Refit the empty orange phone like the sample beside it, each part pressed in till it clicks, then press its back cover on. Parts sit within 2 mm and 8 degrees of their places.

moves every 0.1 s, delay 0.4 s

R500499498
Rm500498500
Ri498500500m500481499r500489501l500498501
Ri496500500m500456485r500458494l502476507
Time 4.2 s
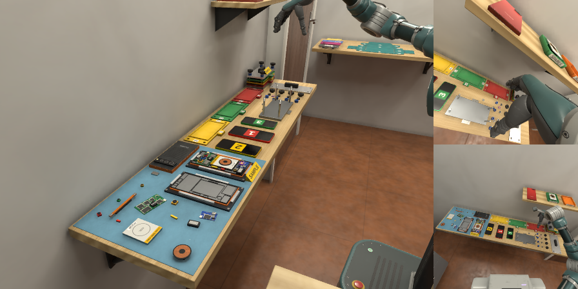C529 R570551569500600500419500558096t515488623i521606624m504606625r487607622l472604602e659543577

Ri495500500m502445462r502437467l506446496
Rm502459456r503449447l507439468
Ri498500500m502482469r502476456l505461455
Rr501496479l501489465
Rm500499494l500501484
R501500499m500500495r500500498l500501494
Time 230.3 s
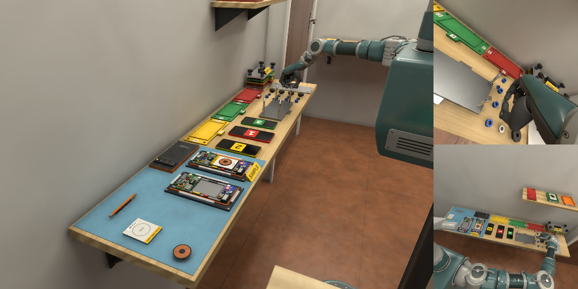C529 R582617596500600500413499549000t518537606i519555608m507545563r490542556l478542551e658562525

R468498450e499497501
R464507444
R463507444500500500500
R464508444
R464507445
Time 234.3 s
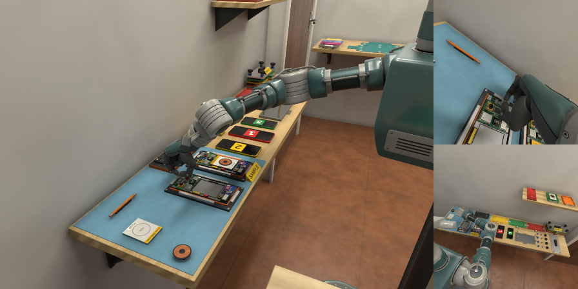C529 R472629432500600500413500548000t518536607i519554608m507545562r490543556l478542551e556577476

R500508500
R501506499
R501504500
hold
hold
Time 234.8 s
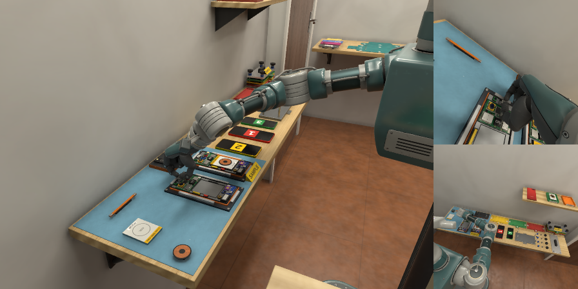C529 R471631433500600500412500548000t518536607i519554608m507545562r490543556l478542551e556578476

R500501500t500503498i500498499
Rt500501500i500500501
R501500499t500499500i500501500
R501499499t500498500i500502500
R501496500i500503500
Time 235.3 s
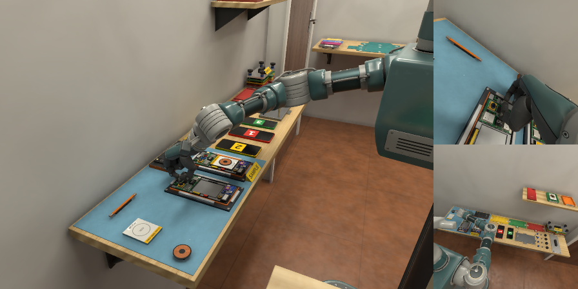C529 R471631433500600500412500548000t518535607i519552606m507545562r490543556l478542551e556579476

R501493500t500499500i499504501m500499503r500499502l501499502
R501493500t500501500i499504501m500498507r500499504l500499503
Rt500501499m500499508r500497505l501497504
Rt500501499m499499507r500499506l501499505
Rm499500505
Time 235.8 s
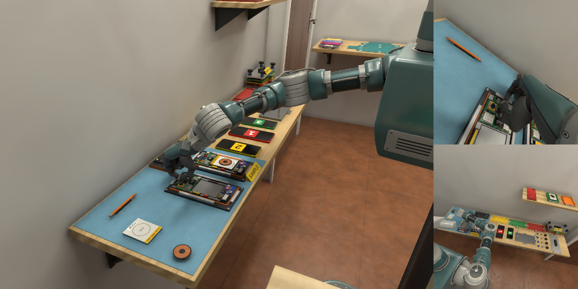C529 R471631433500600500412500548001t517534607i519555606m507545562r490543556l478542551e556579476

Rt500503500i500498501m500500504r500500505l500500504
R504500501t500505500i500496500l500500503
R507500503i501495500
R506501503i501495500
R503502501t500503500i501496500
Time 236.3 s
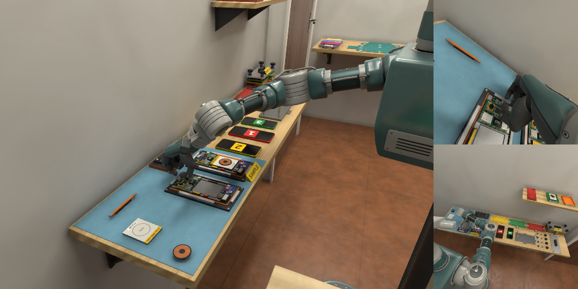C529 R471629433500600500413500548001t517535606i518559607m506543573r490541564l479539557e556578476

R501504499i500497500
R501505499t500504500
R501503498t500502498i500497498m500500498r500500498l500500499
R501503497m500500497r500500497l500500497
R500503496t502511493i503488493
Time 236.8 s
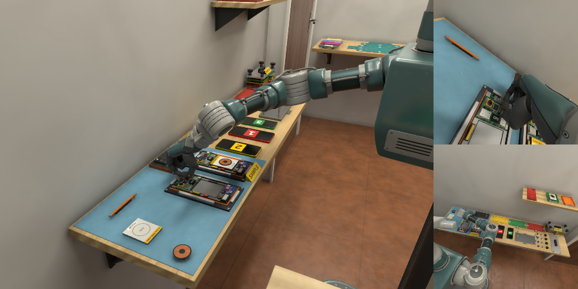C529 R473630434500600500413500548000t517540607i519553608m507543574r490540566l479539560e557579478

R500502496t504520486i505481486m500500497r500500497l501500497
R501501497t505525481i506478481m500500497r500500497l501501498
Rm500500497l501501498
R501495498m500500497r500500497l500501498
R501490499m500500497l500500498
